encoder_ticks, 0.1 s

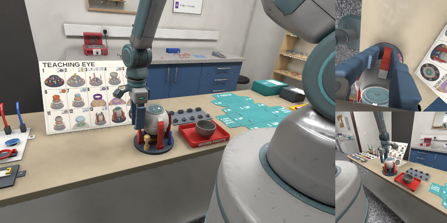R joints -17 49 106 1 25 107, 535 161 102, -1 1 -100, 100 -2 -1, 30. Torso joints 370. Base. Camera -77 342 481, 79 -40 -46, -41 -91 8
1849,2604,3252,2062,2338,3270,30,370,0,0,2048

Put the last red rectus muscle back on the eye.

1850,2574,3255,2061,2364,3270,30,370,0,0,2048
